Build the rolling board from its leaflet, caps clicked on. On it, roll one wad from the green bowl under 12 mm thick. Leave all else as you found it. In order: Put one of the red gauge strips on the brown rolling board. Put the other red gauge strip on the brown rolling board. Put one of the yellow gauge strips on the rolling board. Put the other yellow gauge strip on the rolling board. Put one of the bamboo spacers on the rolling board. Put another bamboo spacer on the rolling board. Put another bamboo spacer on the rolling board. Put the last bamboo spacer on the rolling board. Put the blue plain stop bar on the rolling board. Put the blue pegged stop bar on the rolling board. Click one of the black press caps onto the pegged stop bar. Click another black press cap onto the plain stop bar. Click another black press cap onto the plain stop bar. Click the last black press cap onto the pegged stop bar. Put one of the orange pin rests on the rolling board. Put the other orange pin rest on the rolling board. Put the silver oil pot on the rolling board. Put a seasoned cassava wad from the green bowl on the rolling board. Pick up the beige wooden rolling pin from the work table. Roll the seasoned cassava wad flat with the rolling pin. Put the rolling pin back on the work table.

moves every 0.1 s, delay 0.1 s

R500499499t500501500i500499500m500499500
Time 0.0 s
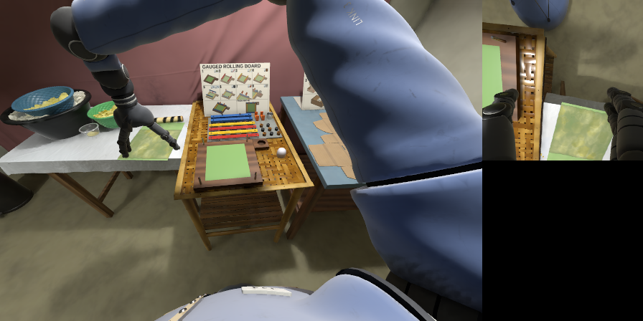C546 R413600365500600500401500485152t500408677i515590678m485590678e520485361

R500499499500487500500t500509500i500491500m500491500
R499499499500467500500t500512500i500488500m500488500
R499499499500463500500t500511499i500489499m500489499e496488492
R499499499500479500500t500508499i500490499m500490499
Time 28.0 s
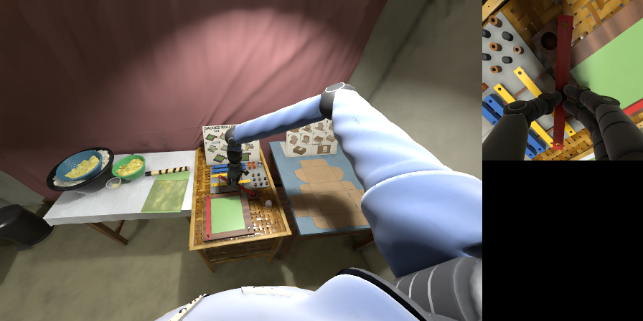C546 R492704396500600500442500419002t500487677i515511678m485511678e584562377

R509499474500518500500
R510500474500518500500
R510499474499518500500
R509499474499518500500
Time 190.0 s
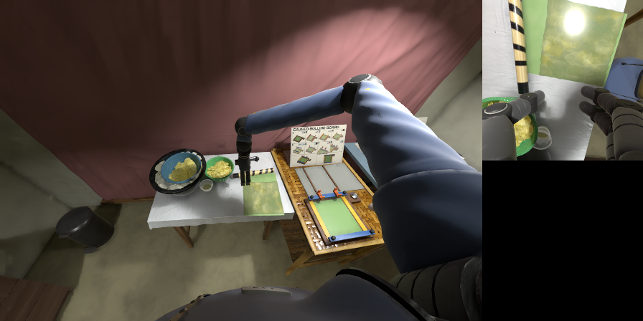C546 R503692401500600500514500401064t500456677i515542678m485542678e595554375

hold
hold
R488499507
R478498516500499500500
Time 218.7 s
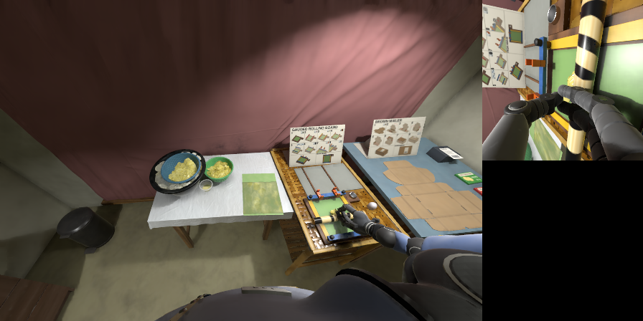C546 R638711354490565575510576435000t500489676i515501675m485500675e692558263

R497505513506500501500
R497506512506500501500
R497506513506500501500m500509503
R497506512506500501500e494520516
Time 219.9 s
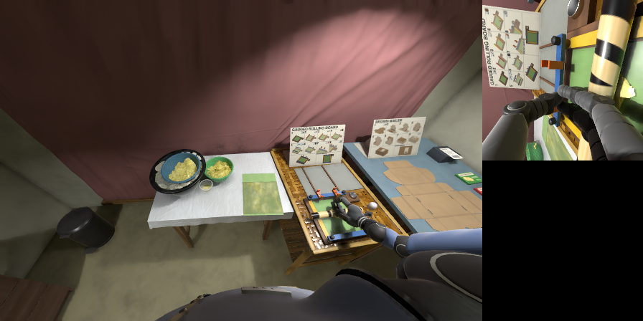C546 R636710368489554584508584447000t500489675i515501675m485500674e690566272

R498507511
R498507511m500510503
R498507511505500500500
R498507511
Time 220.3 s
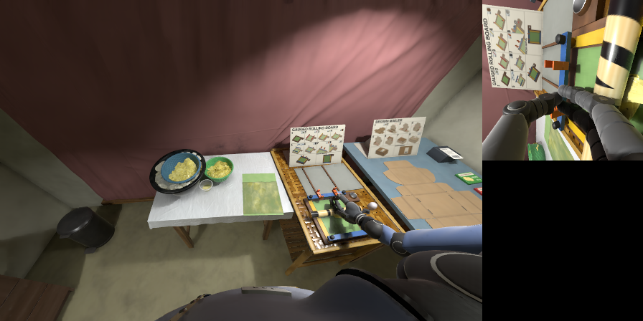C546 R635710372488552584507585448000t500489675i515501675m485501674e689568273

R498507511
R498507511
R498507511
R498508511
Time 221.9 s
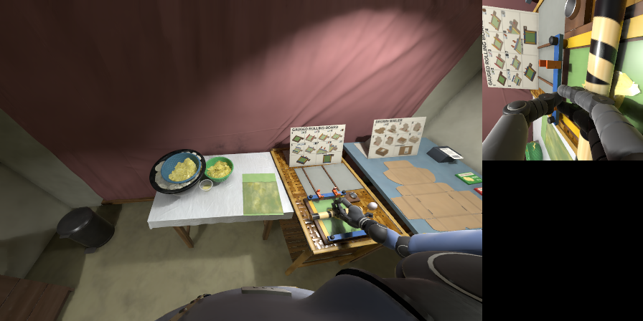C546 R636711363489557581508582443000t500488675i515500675m485500674e691564269

R503506484498500499500
R503507484497500499500
R503507484495500498500
R503507485494500498500i500509503m500511504
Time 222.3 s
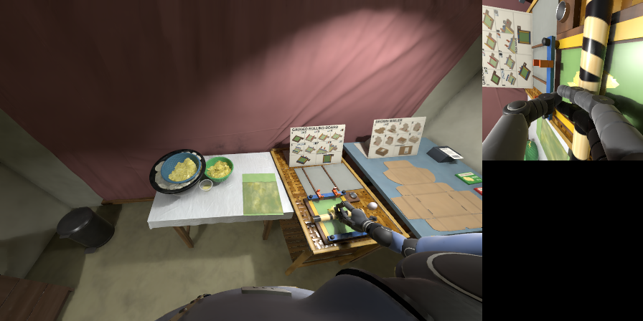C546 R637711357490563577509578438000t500488676i515500674m485500673e692560265

R502507486493500499500t500501499
R502506486493500499500
R502505487493500498500
R502504488493499498500
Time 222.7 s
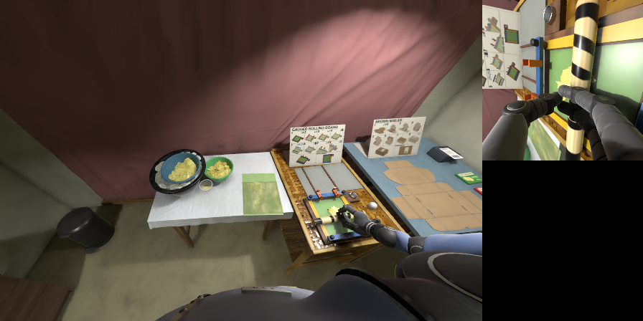C546 R638712350491571570510570430000t500488675i515501674m485501674e692555261

R501504490494499499500
R500503495
hold
hold
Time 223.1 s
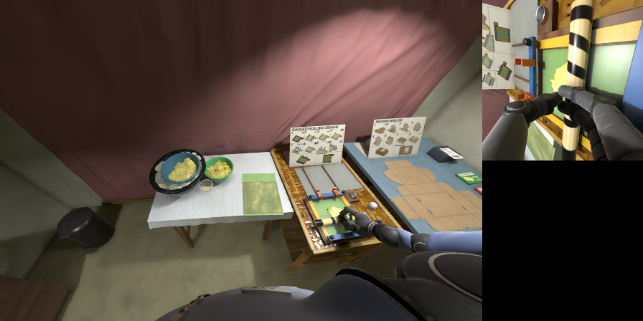C546 R639712348491575566511567426000t500489675i515501674m485502674e693552259

R499503506504500500500
R498503512508500501500
R497503516509500501500t500501500
R497503518510500501500i500507503m500509504
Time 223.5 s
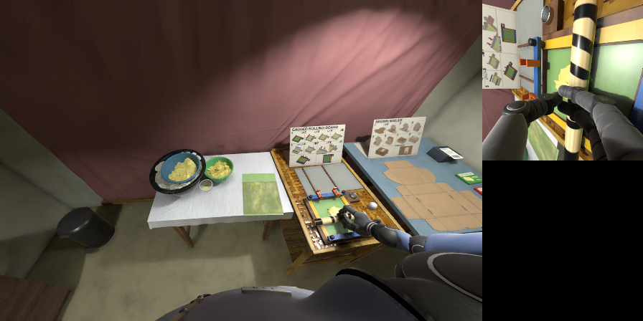C546 R638712352490569572510573432000t500488675i515501674m485501674e692556262

R497503518511500501500
R496504519511500501500t500501500
R496505520509500501500
R496506521508500501500
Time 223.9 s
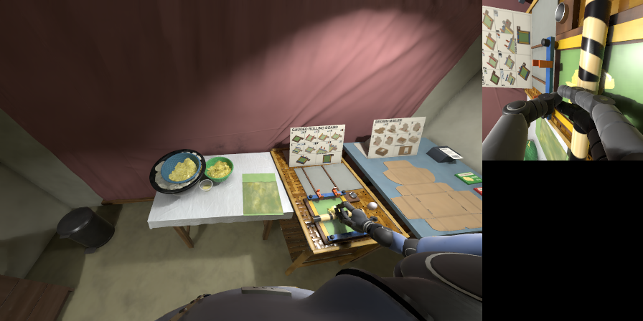C546 R637711360489559580508580441000t500488675i515500674m485500673e691562267

R497506520508500501500
R497506519507500501500e493521522
R497506518506500500500e493519521
R497506521507500500500
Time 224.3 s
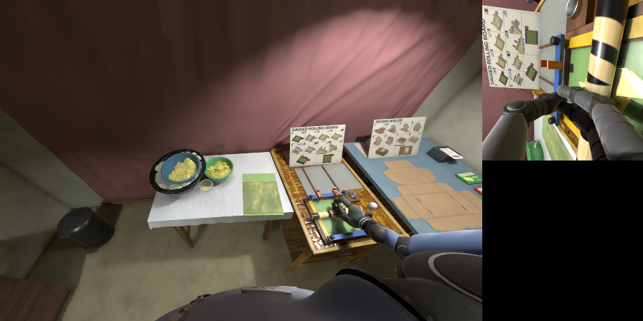C546 R636710368489554584507584447000t500488676i515500674m485500674e690566272

R497507520
R497507518504500500500
R497507518i500507503
R498507515505500500500
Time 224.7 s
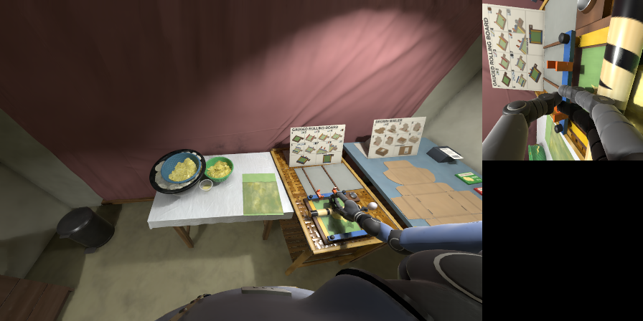C546 R635710376489553584507585448000t500488675i515502675m485501675e689568275

R499507505
R501508492
R502508483504499500500m500509503
R503508481
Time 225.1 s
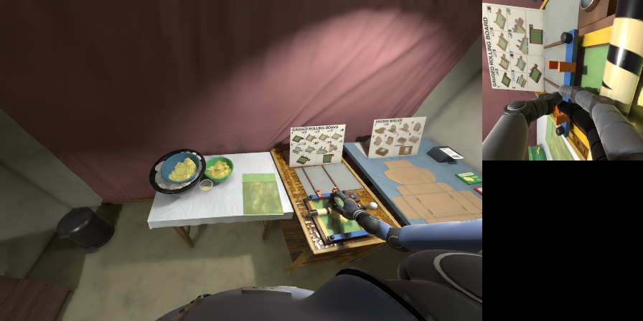C546 R635710374488553584507585447000t500488676i515502676m485501675e689567274

R503507482503500500500i500505502
R503507481502500500500i500506502m500509503
R503507481501500500500i500506502
R503507480499500499500
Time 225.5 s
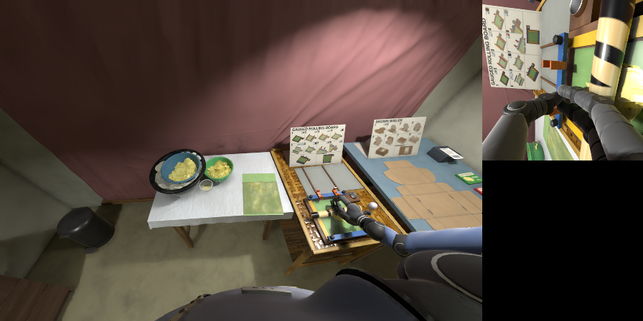C546 R636710366488555583507584446000t500488676i515500675m485500674e690565271

R503506481498500499500
R503506481497500499500
R503506482496500499500
R502505484495500499500
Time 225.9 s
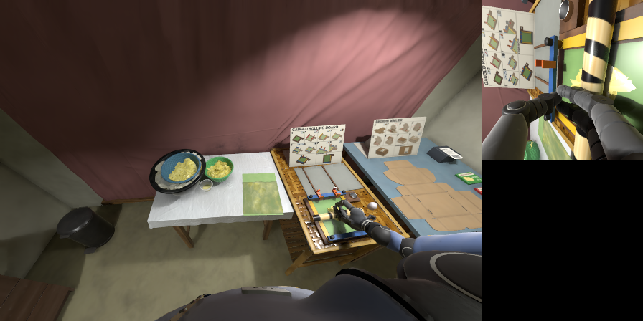C546 R637711359489561579508580440000t500487676i515499675m485499674e691561266

R501499490
R500492495499499499500
R500491496493499498500i500505502
R500494494488500498500t500506498i500499499m500501500
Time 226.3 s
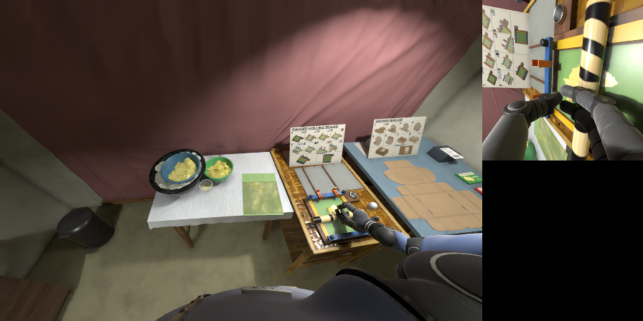C546 R637709355490567574510575434000t500489675i515506677m485508677e692556261

R499501493489500498500t500516493i500490495m500490495
R500508496493500499500t500524487i500482491m500482491
R499510502499500500500t500519489i500484492m500485492
R498507508504500501500t500512493i500490495m500491496
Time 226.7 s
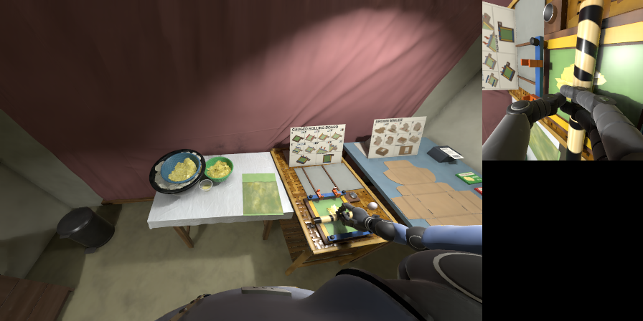C546 R638711354491574567510568427000t500495673i515502676m485503675e692554260

R498506511507500501500t500506497i500496498m500498499
R497506515509500501500t500501499i500501500m500503501
R497506517510500501500t500497501i500506502m500508503
R497506518510500501500t500497501i500507502
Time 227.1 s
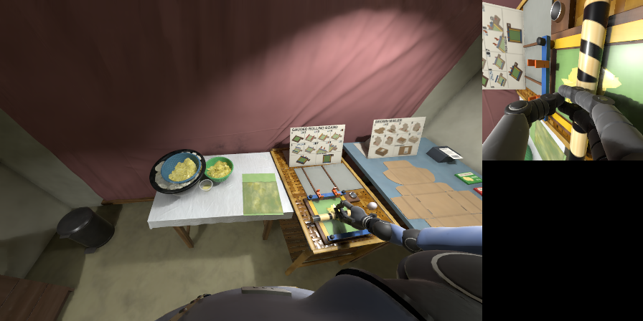C546 R637711361490566574509575435000t500491674i515501675m485501674e692559265

R497506517510500501500
R497506516510500501500m500509503
R497505516508500501500
R497506516507500500500
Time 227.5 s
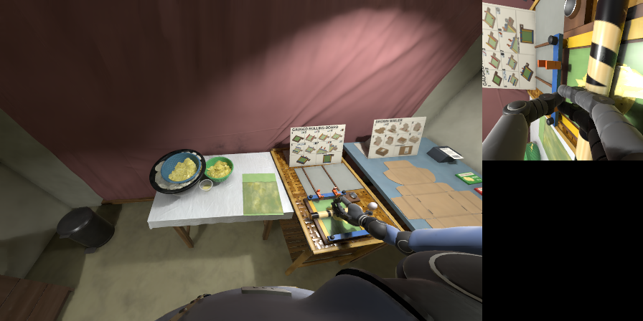C546 R636710368489558580508581442000t500490674i515501675m485501675e690564269

R497506516508500500500
R497506515507500501500
R497506516507500501500m500510503e493518520
R497506517m500509503
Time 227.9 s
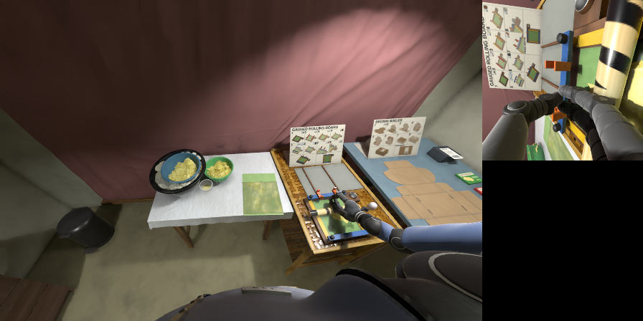C546 R635710375488554584507584447000t500490674i515502675m485501675e689567274

R497506517506500500500i500507502
R497507516
R497507517
R497507515
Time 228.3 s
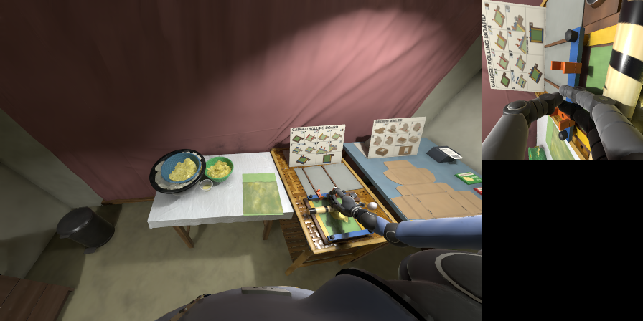C546 R634710382488553584508585447000t500490674i515503676m485503676e688569277

R499507503
R501506489
R502506480
R502507478504500500500i500505502
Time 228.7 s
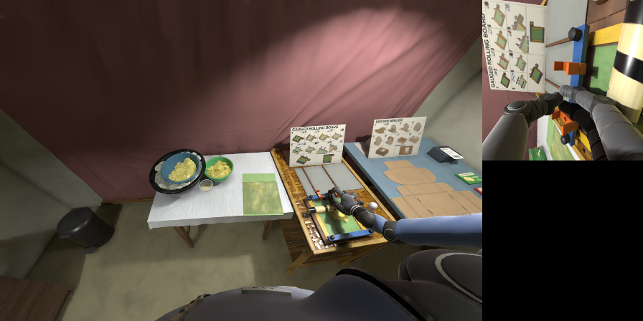C546 R634710380488553584508585448000t500490675i515503676m485503676e689568275

R502507479503500500500
R503507480502501500500
R503507481501501500500
R503507481500500500500m500508502
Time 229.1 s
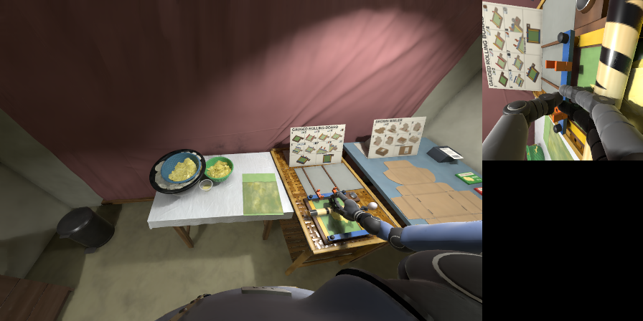C546 R635710372489556582508583445000t500489675i515502676m485502675e690566272

R501506487
R500506494502500500500
R500506498
Ri500506502
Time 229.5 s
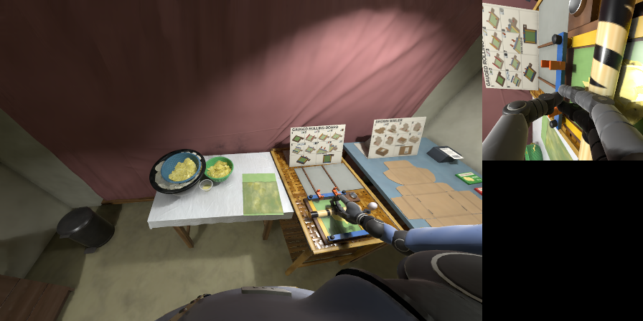C546 R636710369489557581508582443000t500489675i515502676m485501675e690565271

hold
R500506497
R501506491500500499500
R502506483497500499500
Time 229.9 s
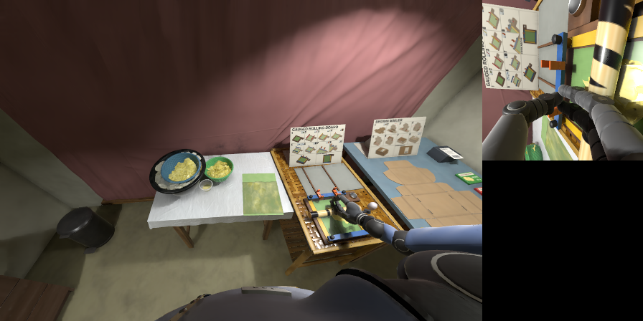C546 R636711368489558581508581442000t500489675i515501676m485501675e690564270

R503506480495500499500
R503507480494499499500i500506502
R503507480493499498500
R504507479492500498500
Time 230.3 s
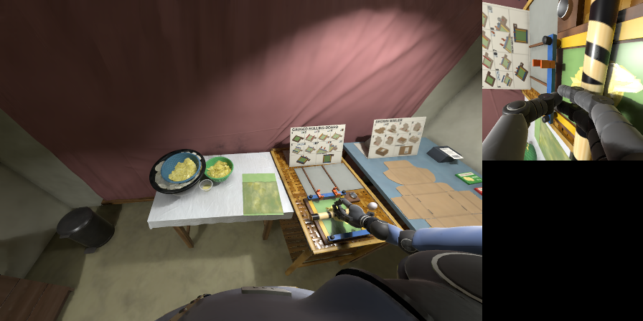C546 R637711360490567574509575434000t500488675i515500675m485500674e692559265

R504507481491500498500
R503506485492500499500
R501506496498499500500
R499505508505499500500
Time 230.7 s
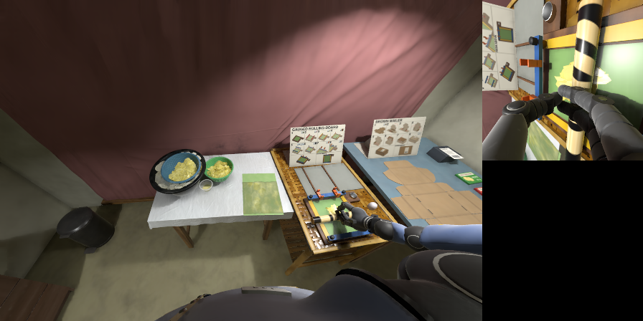C546 R638712355491574567510567427000t500488675i515501675m485501674e693554261

R498504514508500501500
R498505515509500501500
R498506515510499501500
R498506514510500501500
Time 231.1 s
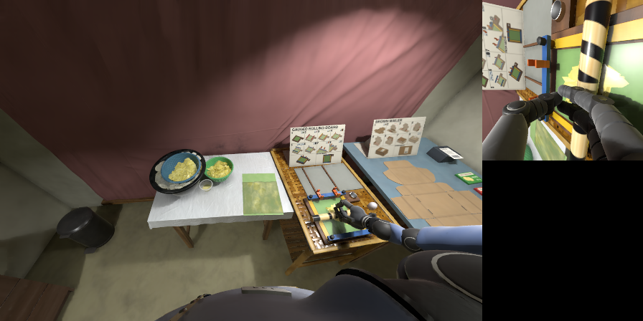C546 R637711361489566574509575434000t500488675i515500675m485500674e692558265

R498505514509500501500
R497505513509500500500
R497505513508500500500
R498505513507500501500
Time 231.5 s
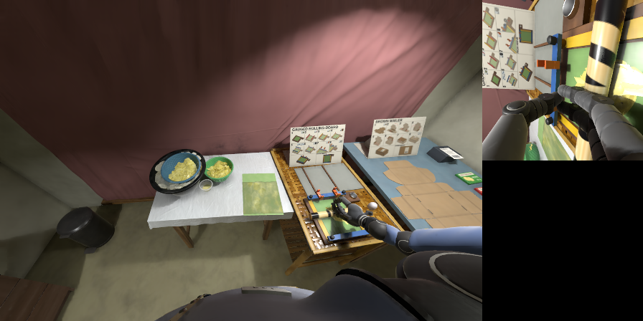C546 R636711367489559580508581442000t500488675i515501675m485500674e691563269

R497505514507500501500
R497505514507500500500i500506502
R497505513506500500500e493518519
R497506514506500500500
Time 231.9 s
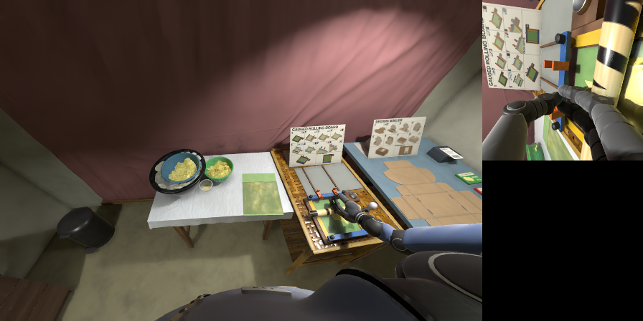C546 R635710373488554583507584446000t500488675i515501676m485501674e689567273

R497506515506500500500
R498506514
R498506514505500500500
R497507516i500504501
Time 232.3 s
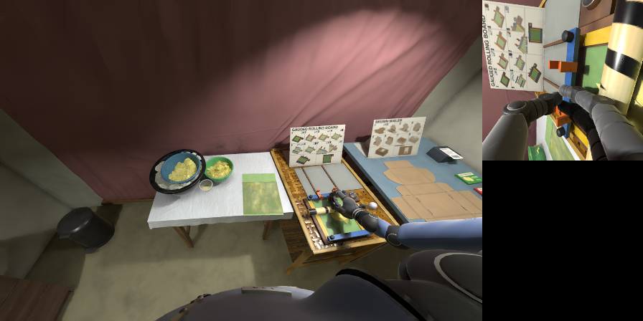C546 R634710379488553584507585447000t500488675i515502676m485502675e689568276

R497507515506500500500
R498507512
R499507502i500503501
R501506490
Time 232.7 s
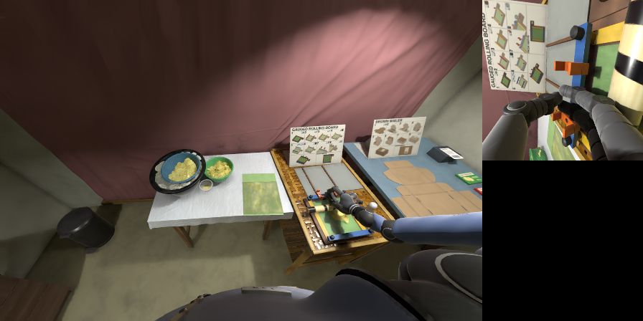C546 R634710384488552584507585448000t500488675i515502676m485501675e688570277

R502506483504501500500
R502506481t500501500
R502507483504500500500
R502507484
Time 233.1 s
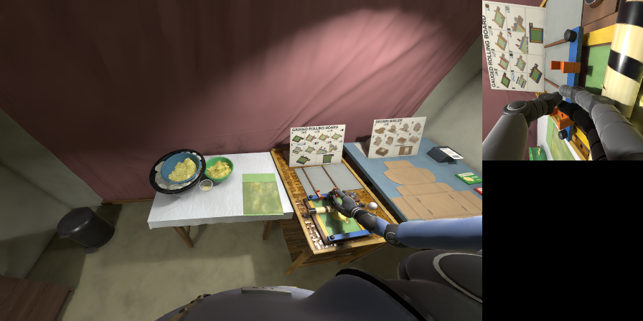C546 R635710378488553584507585447000t500488675i515502676m485501675e689568275

R502507485502500499500
R502507485501500499500
R502506484501500499500
R502506483500500499500m500509503
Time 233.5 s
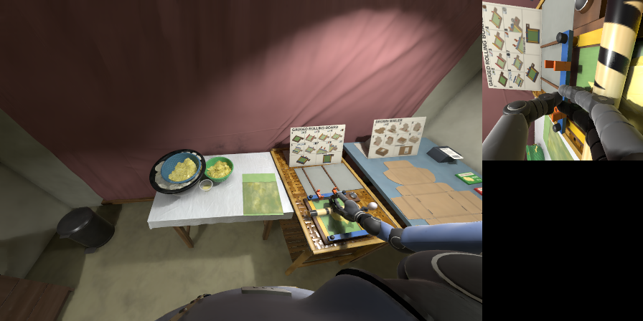C546 R635711371489556582508583445000t500488675i515501676m485501675e690566272

R502506483499500499500
R502506484498500499500
R503506484497500499500
R503506484496500499500
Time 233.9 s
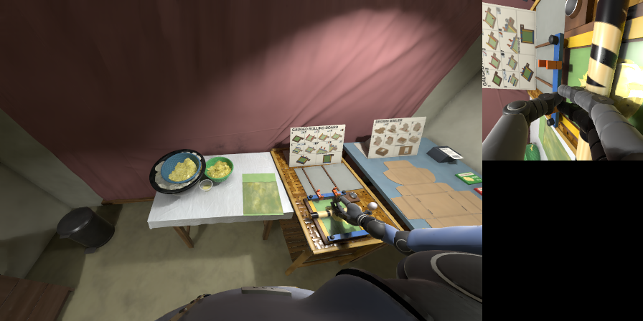C546 R636711365490561579508579440000t500488676i515500675m485500674e691562268

R503506484495500499500
R503506483494499499500
R503506483494499499500
R503506484493500499500
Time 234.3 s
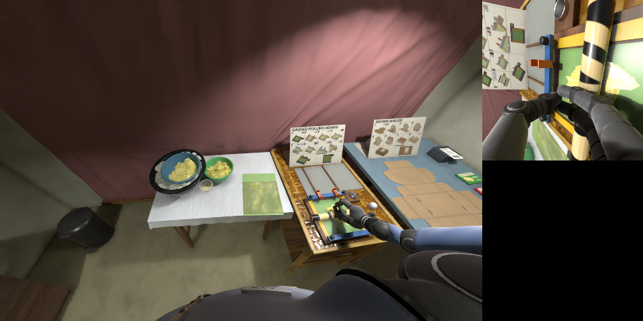C546 R637711359490568572509573432000t500488676i515500675m485499674e692558264

R503506485493500498500
R502505487494499498500
R501499492
R500493498498500500500
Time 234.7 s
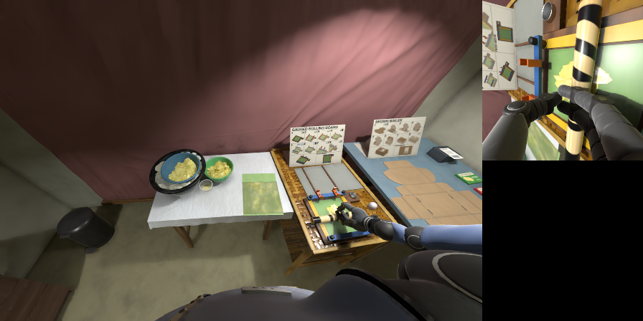C546 R638712353491575566511566426000t500489675i515503676m485503675e692554260

R500488501495500499500e502493488
R499486500490500498500t500505498i500498499m500500499
R498487499486500498500t500515493i500490495m500489495
R498490499484500498500t500519490i500487493m500486493
